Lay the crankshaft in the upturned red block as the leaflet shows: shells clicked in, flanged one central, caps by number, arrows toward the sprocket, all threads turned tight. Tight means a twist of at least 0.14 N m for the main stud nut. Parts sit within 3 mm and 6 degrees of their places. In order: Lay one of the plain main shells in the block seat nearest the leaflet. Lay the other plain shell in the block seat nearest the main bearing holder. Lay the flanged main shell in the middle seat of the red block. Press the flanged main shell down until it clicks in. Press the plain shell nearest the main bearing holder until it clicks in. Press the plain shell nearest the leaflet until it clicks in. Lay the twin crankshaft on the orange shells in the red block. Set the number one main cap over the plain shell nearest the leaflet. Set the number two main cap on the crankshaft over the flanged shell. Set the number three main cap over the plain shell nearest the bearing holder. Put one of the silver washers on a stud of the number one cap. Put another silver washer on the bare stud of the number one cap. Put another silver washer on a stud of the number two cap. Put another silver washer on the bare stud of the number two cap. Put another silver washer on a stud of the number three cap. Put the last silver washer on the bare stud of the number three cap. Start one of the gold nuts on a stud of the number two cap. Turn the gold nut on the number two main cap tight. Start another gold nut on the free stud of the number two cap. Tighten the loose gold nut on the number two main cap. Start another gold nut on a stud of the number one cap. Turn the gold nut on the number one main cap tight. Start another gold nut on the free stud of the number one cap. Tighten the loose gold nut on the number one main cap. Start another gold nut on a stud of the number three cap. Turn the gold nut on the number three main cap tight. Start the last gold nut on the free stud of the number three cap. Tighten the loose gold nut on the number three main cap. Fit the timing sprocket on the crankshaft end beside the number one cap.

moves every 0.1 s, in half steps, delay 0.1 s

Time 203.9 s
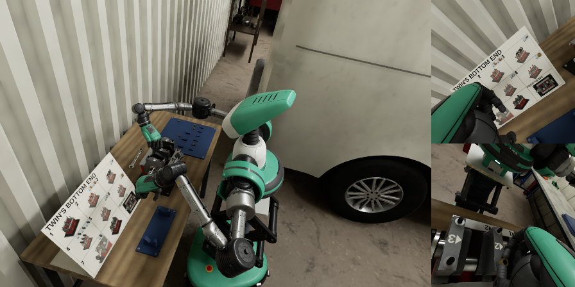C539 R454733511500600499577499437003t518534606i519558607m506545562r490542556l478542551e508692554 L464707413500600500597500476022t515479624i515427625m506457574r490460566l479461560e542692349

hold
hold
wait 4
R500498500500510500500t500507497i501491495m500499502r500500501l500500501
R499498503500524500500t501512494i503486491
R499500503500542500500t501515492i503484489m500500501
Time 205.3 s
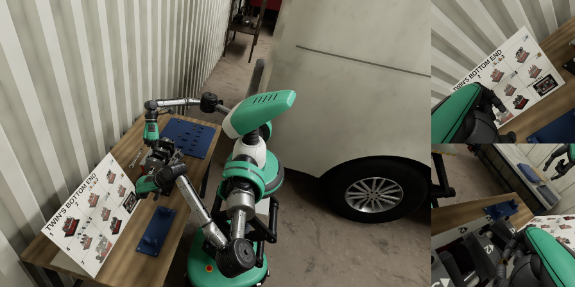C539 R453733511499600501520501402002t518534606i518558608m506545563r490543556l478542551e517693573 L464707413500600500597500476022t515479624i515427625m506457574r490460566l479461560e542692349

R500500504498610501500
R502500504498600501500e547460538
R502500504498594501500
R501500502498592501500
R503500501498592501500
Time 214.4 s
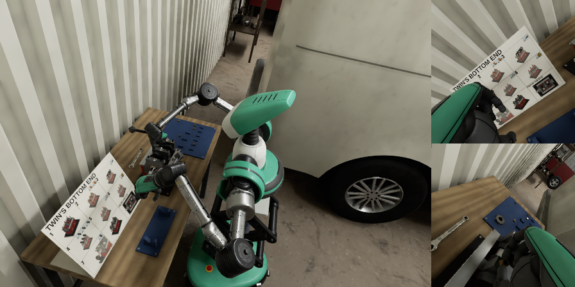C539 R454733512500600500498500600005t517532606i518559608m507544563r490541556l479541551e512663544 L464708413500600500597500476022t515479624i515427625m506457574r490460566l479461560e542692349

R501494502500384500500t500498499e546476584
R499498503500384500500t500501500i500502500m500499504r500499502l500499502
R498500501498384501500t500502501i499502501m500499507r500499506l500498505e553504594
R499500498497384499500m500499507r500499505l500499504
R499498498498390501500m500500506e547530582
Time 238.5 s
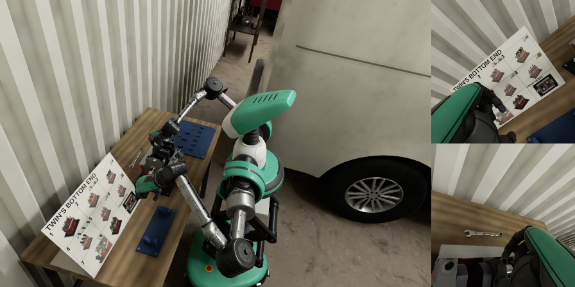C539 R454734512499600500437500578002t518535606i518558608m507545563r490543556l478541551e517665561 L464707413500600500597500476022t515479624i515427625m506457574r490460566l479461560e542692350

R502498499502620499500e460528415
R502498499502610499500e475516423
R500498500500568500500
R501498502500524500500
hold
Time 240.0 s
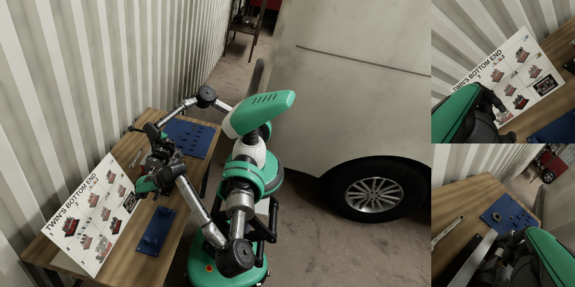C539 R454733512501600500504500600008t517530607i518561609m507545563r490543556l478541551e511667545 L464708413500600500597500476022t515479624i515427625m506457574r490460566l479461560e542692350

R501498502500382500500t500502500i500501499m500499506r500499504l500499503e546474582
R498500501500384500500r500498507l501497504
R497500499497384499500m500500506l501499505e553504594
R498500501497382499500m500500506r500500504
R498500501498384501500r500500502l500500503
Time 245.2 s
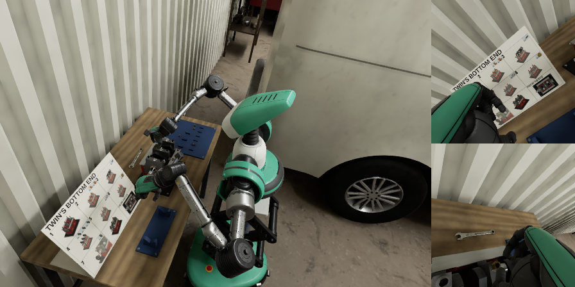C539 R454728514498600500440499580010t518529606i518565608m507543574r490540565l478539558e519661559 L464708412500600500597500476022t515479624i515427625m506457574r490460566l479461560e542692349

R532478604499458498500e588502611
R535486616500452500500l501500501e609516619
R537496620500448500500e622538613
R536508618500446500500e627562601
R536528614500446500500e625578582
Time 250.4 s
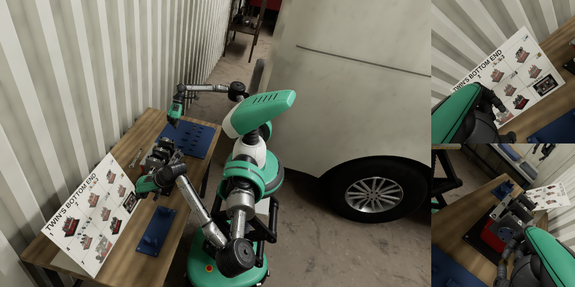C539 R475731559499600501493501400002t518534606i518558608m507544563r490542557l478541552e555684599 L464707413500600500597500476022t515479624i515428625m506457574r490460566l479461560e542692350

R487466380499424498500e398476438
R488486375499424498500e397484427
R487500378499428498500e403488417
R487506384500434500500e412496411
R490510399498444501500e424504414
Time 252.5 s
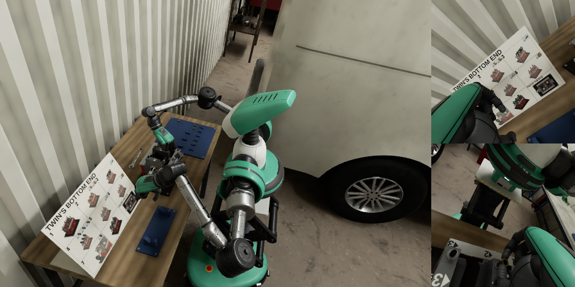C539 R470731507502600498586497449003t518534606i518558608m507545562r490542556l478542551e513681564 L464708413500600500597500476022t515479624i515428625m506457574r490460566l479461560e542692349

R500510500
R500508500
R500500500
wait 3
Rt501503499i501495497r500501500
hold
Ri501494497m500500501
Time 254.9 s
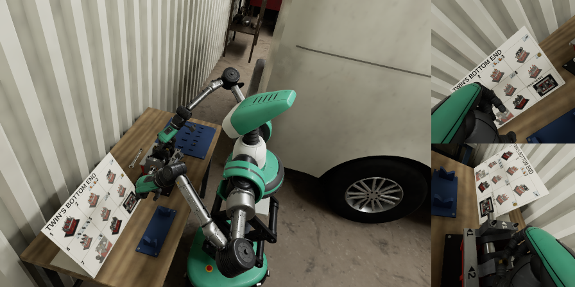C539 R469733508499600500420500440002t519535606i518557607m507545563r490543556l478541551e541658582 L464708413500600500597500476022t515479624i515427625m506457574r490460566l479461560e542692349

R503502501502574499500e486488480
R503502501502576499500e469516490
R502502499502586499500e455508470
R502502499501604497500
R502502499501616497500e444474409
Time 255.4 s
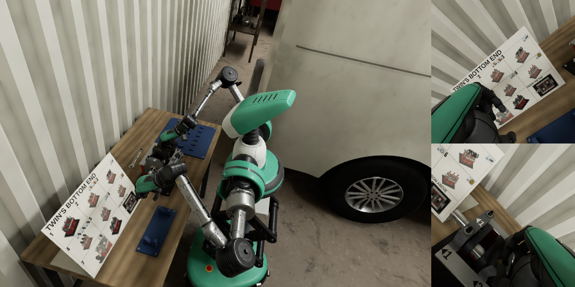C539 R469733508500600501400500502002t519534606i518557607m507545563r490543556l478541551e537653575 L464707413500600500597500476022t515479624i515427625m506457574r490460566l479461560e542692349

R502502499502618499500
R502502499502618499500
R502502499501618497500e439528423
R503502496501618497500
R503502496501618497500
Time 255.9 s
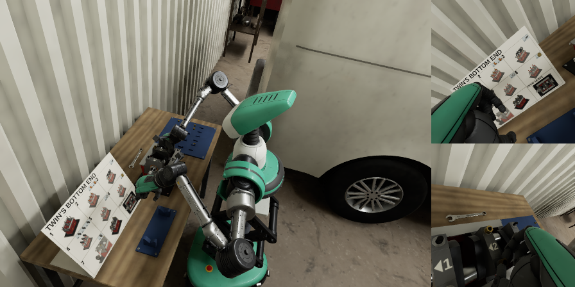C539 R470733508500600499456501590002t519534607i518557607m507545563r490543556l478541551e522651552 L464707412499600500597500476022t515479624i515428625m506457574r490460566l479461560e542692349

R501502497501586497500
R501502497499538498500
R501500497499510498500
hold
Rt500515492
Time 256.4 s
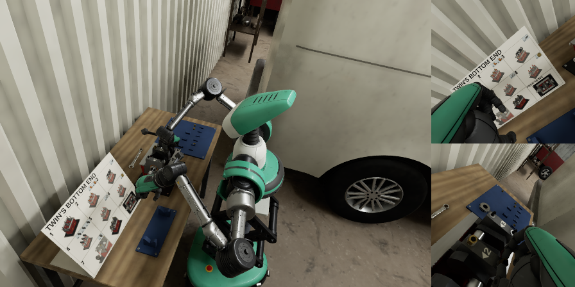C539 R470733508500600500516500599002t519535606i518557607m507545563r490543556l478541551e516657544 L464707413500600500597500476022t515479624i515427625m506457574r490460566l479461560e542692349

R500500500t500508497i502492496
R500500500500496500500t500499500i500499500
R500500500500492500500i500501500
R500500500500488500500t500498500i499502500
R500498500500478500500t500498500i500502500e510488506
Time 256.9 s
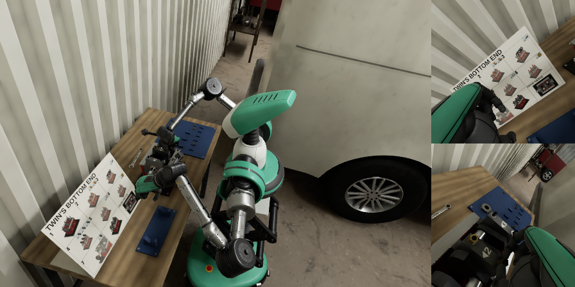C539 R470733507501600500512500599004t519533607i518559608m507545563r490543556l478541551e516657544 L464707412500600500597500476022t515479624i515427625m506457574r490460566l479461560e542692349

R501498502500464500500t500497500i500503499
R501496502500438500500t500497500
R499492503498406501500t500499500i500503500m500499502r500499502l500499501e535476554
R499492503498388501500t499500500i499502501m500499506r500499504l500499503e545478572
R501494502500384500500e551490584
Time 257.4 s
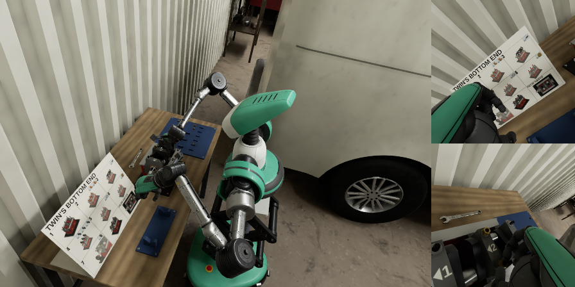C539 R470732508500600500464500593009t519530607i518562607m507545563r490542556l478541551e521652551 L464708412500600500597500476022t515479624i515427625m506457574r490460566l479461560e542692349

R499498503500384500500m500500506r500499506l501499506
R498498501498382501500m500500506e557526601
R497500499498386501500r499500503l500500503
R500500500498394501500r500500502l500500502e551540580
R500500500498402501500r500500502
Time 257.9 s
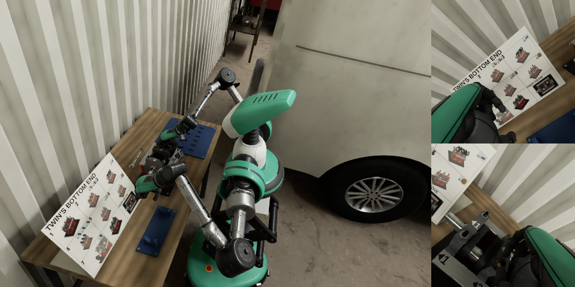C539 R469732508500600501400500501008t518530607i518563608m507544573r490541563l478540558e535656576 L464707413500600500597500476022t515479624i515427625m506457574r490460566l479461560e542692349

R497498499498410501500
R496500500497418499500l500500501
R496500500497422499500r500499501e499564531
R497500499497420499500e484592527
R498500501497418499500e474600515
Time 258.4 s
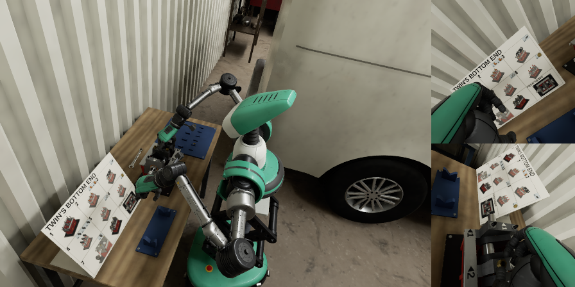C539 R469732508499600501426500433008t518530607i518563608m507544574r490541565l478539559e540669588 L464707413500600500597500476022t515479624i515428625m506457574r490460566l479461560e542692349

R498502501497412499500
R499500498499402498500
R502502495499394498500
R502504495499388498500
R501506497500384500500e427516426
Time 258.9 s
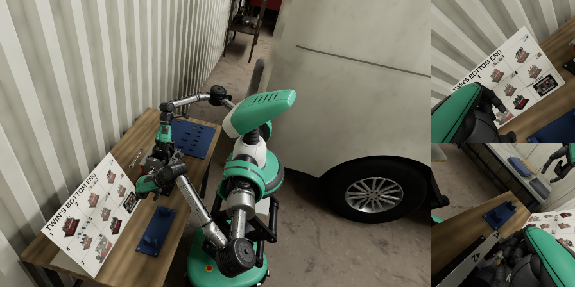C539 R469732508499600500515500401008t518530607i518563608m507544574r490540566l478539560e529687585 L464707413499600500597500476022t515479624i515428625m506457574r490460566l479461560e542692349

R502508499500382500500
R504506498501400497500e443500421
R503502496501444497500
hold
R501498502
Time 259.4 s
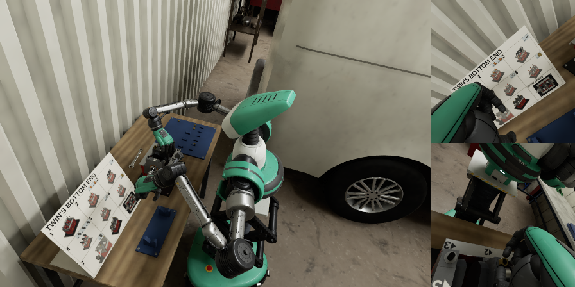C539 R469733507500600498581499441008t518530607i518563608m507544574r490540566l478539560e514690567 L464708412500600500597500476022t515479624i515428625m506457574r490460566l479461560e542692350

hold
hold
R500500500503502501500t500502500i500498500
R500500500503506501500t500505500i501495500
R500500500502510499500i501495500
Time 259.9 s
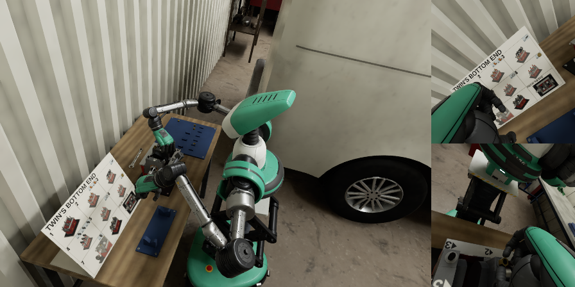C539 R469733507500600500580500440007t518531607i518563608m507544574r490540566l478539560e514690567 L464708413500600500597500476022t515479624i515428625m506457574r490460566l479461560e542692349

R500500500500514500500i501495500
R500500500500528500500t500498500i501495500
R500500500500546500500t501503497i501495497r500500499l501500499
R499500503500576500500t501511494i502490493m500500497r500500497l501500497e543496557
R497500504501602502500t502517490i502486490
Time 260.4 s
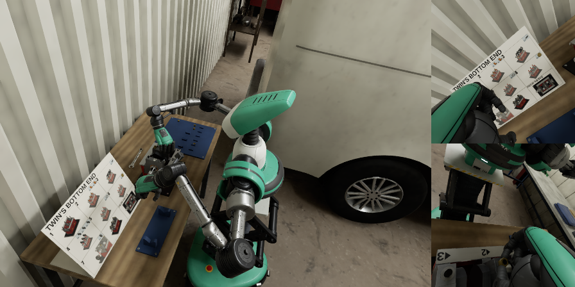C539 R469733507500600501559501419002t518533606i519557608m507544574r490540566l479539559e517690571 L464708412500600500597500476022t515479624i515428625m506457574r490460566l479461560e542692349

R498498505499614503500t502515492i502487492m500500497r500500497e573482576
R500498504498616501500t503516492i502485492m500500497r500500497l500500498
R501498502498608501500m500500497l501500498e564464547
R501498502499596503500m500500497r500500497l501501498e551452529
R501498502499590503500m500500497r500500497l500501498
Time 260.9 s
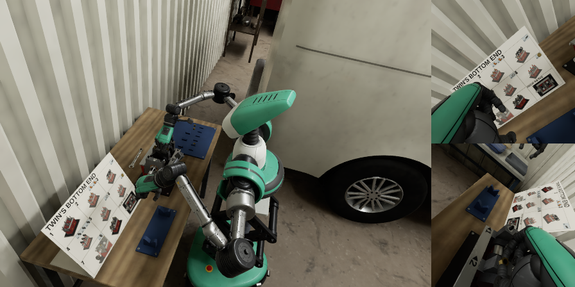C539 R469734508500600501462501407000t517535606i519556607m507544568r490540561l479540555e534684588 L464707413500600500597500476022t515479624i515428625m506457574r490460566l479461560e542692349

R501498502498588501500
R501498502500586500500t502516491m500500497r500501497l500500498e510454493
R501498502501586502500e497446479
R503500501501588502500i503485491m500501497l500501498
R503500501503592501500e466456456
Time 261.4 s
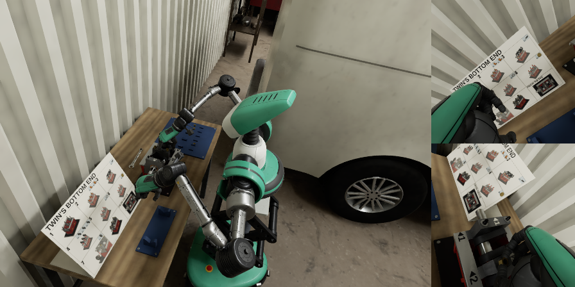C539 R469733508500600500406500465000t517535606i519556608m507544564r491541557l479540552e539672588 L464707413500600500597500476022t515479624i515428625m506457574r490460566l479461560e542692349

R503500501502602499500t503516491r499501499
R503498501502612499500e439458418
R503498501503618501500
R502498499504618500500r500502499e435480400
R502498499504618498500
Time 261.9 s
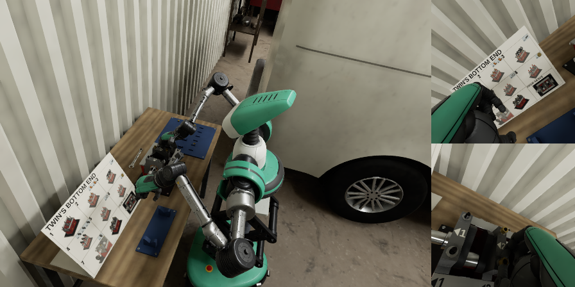C539 R470734508500600498420501560001t517535606i519556608m507545563r490541556l478541551e526662571 L464708413500600500597500476022t515479624i515428625m506457574r490460566l479461560e542692349

R502498499502618499500e448508414
R502500499502618499500e460510424
R502498499504610498500e473500429
R500498500504570498500
R500498500502526499500
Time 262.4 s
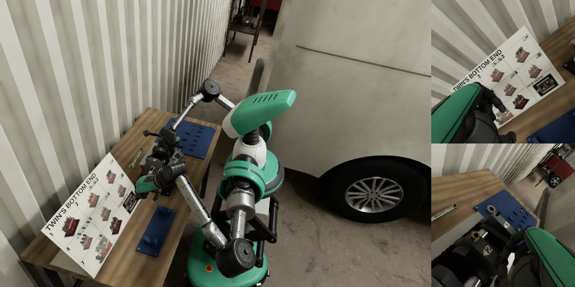C539 R470734508500600499511501599001t517535606i519556608m507545563r490543556l478541551e514662550 L464708412500600500597500476022t515479624i515428625m506457574r490460566l479461560e542692349

hold
hold
R498498501500498500500t503512493i502489493
R498498501500496500500t501504498i500496498
R498498501499492498500t500499500i501500500
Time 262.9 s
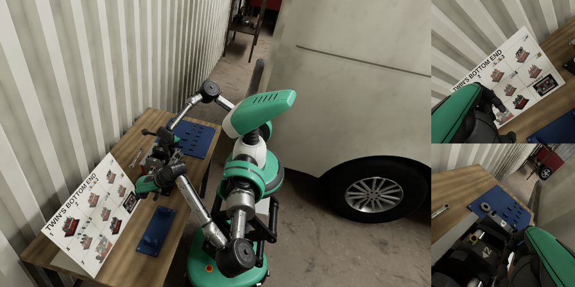C539 R470734508500600500515500599001t517535606i519556608m507545563r490543556l478541551e513663548 L464708413500600500597500476022t515479624i515428625m506457574r490460566l479461560e542692349

R498498501499482498500t500499500i501501500
R499496503500452500500t500498500i501501500e515482517
R499494503500422500500t500497500i500502499
R499492503500400500500t500496499i499503499
R499492503498388501500t500496499i499503499e546482573
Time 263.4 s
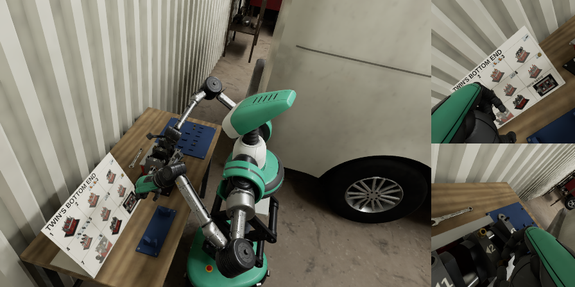C539 R470733508501600500480500598005t517532607i519559608m507545563r490543556l478541551e516660552 L464708412500600500597500476022t515479624i515428625m506457574r490460566l479461560e542692349

R499494503498384501500e555490583
R500498500500382500500t500501500i499502500m500499504r500498504l500499502
R500500500500382500500t501502500m500499506r500499503l501498505e561526597
R498500501498384501500r500498507l500499504
R498500501498392501500t501501500m499500506r500500504l500499502e557538575
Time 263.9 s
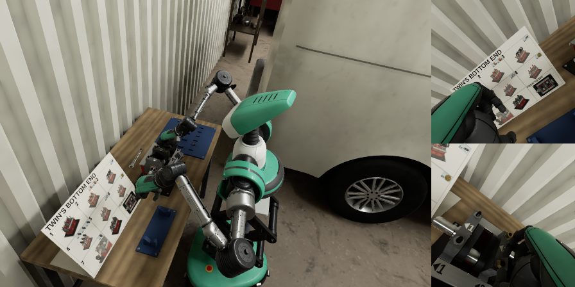C539 R469732508500600501401500517009t517530606i518563607m507544567r490542559l479540554e530660575 L464707413500600500597500476022t515479624i515427625m506457574r490460566l479461560e542692349

R499500498498402501500m499500506r500499503l500500502
R496498497497410499500r500500502
R497500499497416499500r500500502
R497500499496418500500r500500502l500500502
R498500501497416499500r500500502
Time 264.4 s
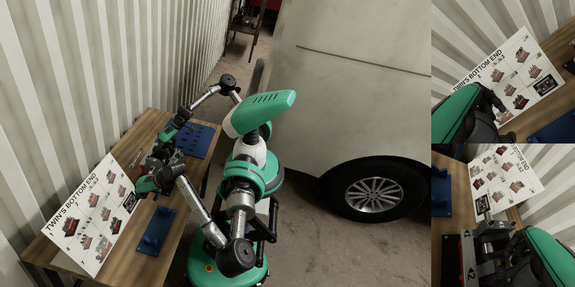C539 R469732508500600502420501441008t518530606i518563608m506544573r490541563l478540557e540670588 L464707413500600500597500476022t515479624i515428625m506457574r490460566l479461560e542692349

R497500499497414499500
R499500498497410499500l501500501
R501500497499398498500m500500501
R500500496499388498500e431534448
R502502495499382498500r500499501
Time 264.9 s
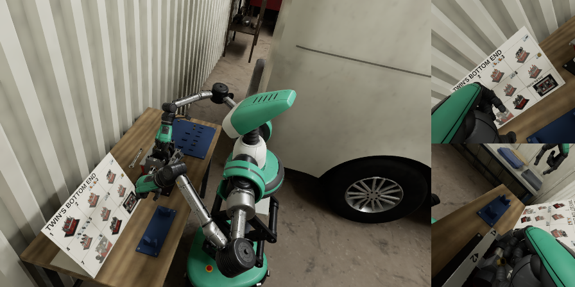C539 R468732508498600501503501400008t518530606i518563608m506543574r490541565l479540559e531684586 L464707413499600500597500476022t515479624i515428625m506457574r490460566l479461560e542692349

R503506496499382498500e427514420
R503508496501382497500
R504506498502390499500e444500414
R504502498502432499500
R502498499504476498500
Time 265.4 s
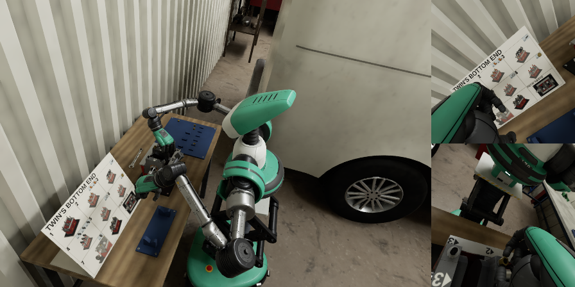C539 R469734507499600498584500447008t518530606i518563608m506543574r490540566l479540559e513688566 L464708413500600500597500476022t515479624i515427625m506457574r490460566l479461560e542692349

R501500502
R501500502502500499500
R500500500t500502500i500497500
R500500500500502500500t500505500i501495500
R503500501502504499500
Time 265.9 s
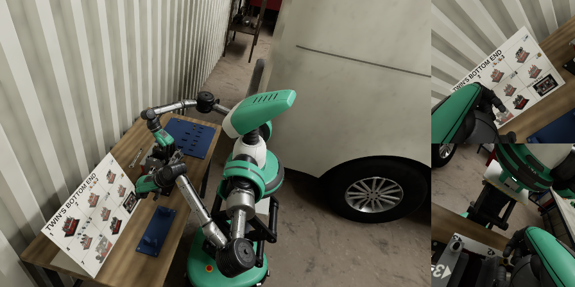C539 R469734507500600499590500456007t518531606i518562608m506543574r490540566l479540559e512687563 L464707413500600500597500476022t515479624i515428625m506457574r490460566l479461560e542692349

R503500501502508499500i501495500
R500500500500518500500t500497500i500495500
R500500500500548500500t500501499i500497499r500500499
R499500503501578502500t501508496i501492495m500500497r500500497l500500498e538498562
R497500504499600503500t502515492i503488491
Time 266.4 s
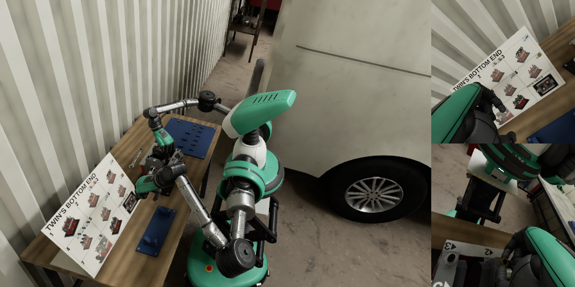C539 R469734507500600500580500440003t517532606i518558608m506543574r490540566l479540559e514688567 L464708412500600500597500476022t515479624i515428625m506457574r490460566l479461560e542692349

R497500504498614501500t502515492i503486491m500500497r500500497l500500497e567488581
R498498505498618501500t502516492i503485491m500500497r500500497
R500498504498616501500i503485492m500500497r500500497l501501498e574472562
R499498503498608501500m500500497r500500497l501501498
R499498503498598501500t503515492m500500497r500500497l500501498e552448526 Le502500499
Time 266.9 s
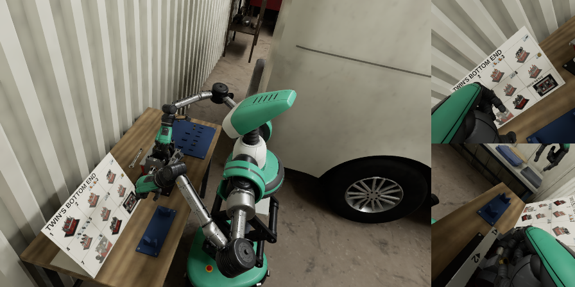C539 R469734508500600501480501402000t517535605i519557607m506544569r490540561l479540555e531684586 L464707413500600500597500476022t515479624i515428625m506457574r490460566l479461560e542692349

R499498503499590503500
R501498502499584503500m500500497r500501497l500500498
R501498502498582501500e514444487
R501498502500582500500m500500497l500501498e501438473
R503498501500584500500
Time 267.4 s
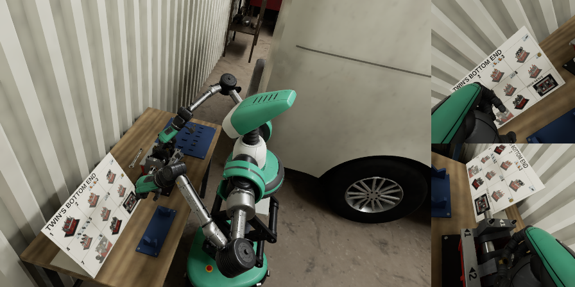C539 R469734508500600500414500448000t517535606i519557607m506544565r491541557l479541552e540670588 L464708413500600500597500476022t515479624i515428625m506457574r490460566l479461560e542692349

R501498502500588500500m500501498r499501499e475454456
R501500502500598500500
R503498501502610499500e444460418
R503500501502618499500r500502499
R502500499502618499500e440478400
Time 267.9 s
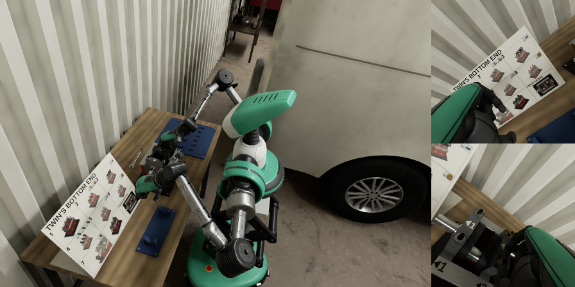C539 R469734508500600500407500537001t518535606i519557608m506545563r490541556l478542551e532657574 L464708413500600500597500476022t515479624i515428625m506457574r490460566l479461560e542692349

R502498499500618500500
R502498499500618500500
R500500500500618500500e458516425
R500500500499614498500
R502498499499578498500
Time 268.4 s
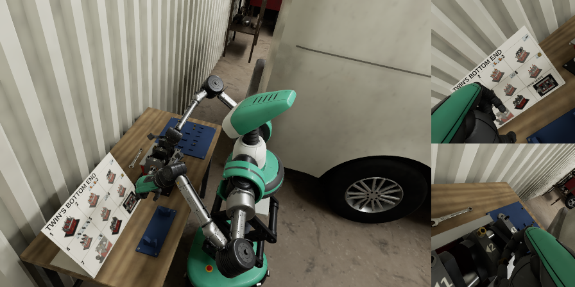C539 R470734508499600500491500600001t517535606i519556608m506545563r490543556l478542551e517657550 L464708412500600500597500476022t515479624i515428625m506457574r490460566l479461560e542692349

R500498500499532498500
hold
hold
R499498503499498498500t503514492i503488492
R499498503499496498500t501506497i501494497
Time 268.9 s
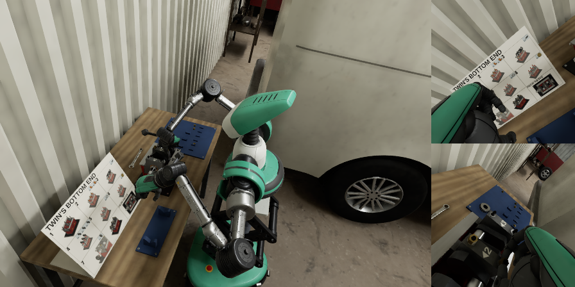C539 R470734508500600500515500599001t517535606i519556608m506545563r490543556l478542551e514660546 L464707413500600500597500476022t515479624i515428625m506457574r490460566l479461560e542692349

R499498503497492499500t500499500i501500500
R499498503498484501500i500501500
R499496503500456500500t500498500i500501500
R499496503499428498500t500498499i500502499e525476535
R499494503497404499500t500496500i500504499
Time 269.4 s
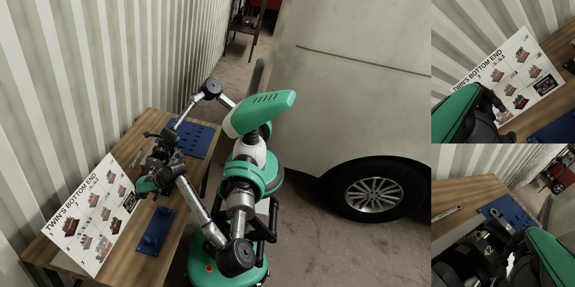C539 R470733508500600501498499600004t517532607i519558608m506545563r490543556l478542551e516658548 L464708412500600500597500476022t515479624i515428625m506457574r490460566l479461560e542692349

R501492502498390501500t500496500
R501494502500384500500t499497499e551492584
R498498501500382500500t499500499i499502500m500500502r500499501l500499501
R497500499498382501500t500503500m500499506r500499502l500500503e561520597
R499500498497384499500r500498506l501498505
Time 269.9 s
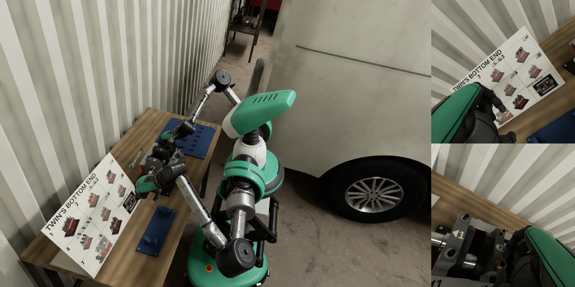C539 R469732508500600501409500542010t516528606i518562607m506545564r490542556l478541552e527656567 L464708413500600500597500476022t515479624i515428625m506457574r490460566l479461560e542692349

R500500500498392501500m500500506r500499504l500499503
R500500500498400501500m500500506r500497504l501498504e543540559
R499500498497408499500t501500500m500500502r500498503
R497498499497414499500m500500502r500499503l501499503
R496500497496418500500m500500502r500500502e502558528
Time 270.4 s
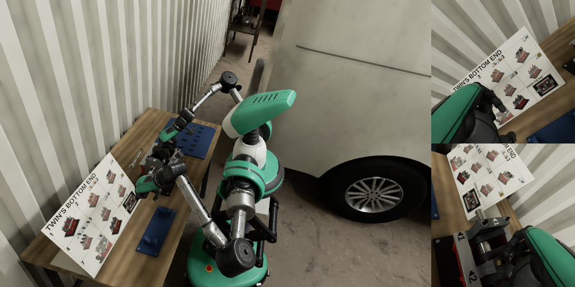C539 R469732508500600502414501450008t517531606i518563608m506544572r490539563l479539558e540665586 L464707413500600500597500476022t515479624i515428625m506457574r490460566l479461560e542692349

R497500499497418499500l500500502e485576520
R499500498497414499500r500501502
R499500498497408499500
R499502498499398498500
R501500497499388498500e432532450
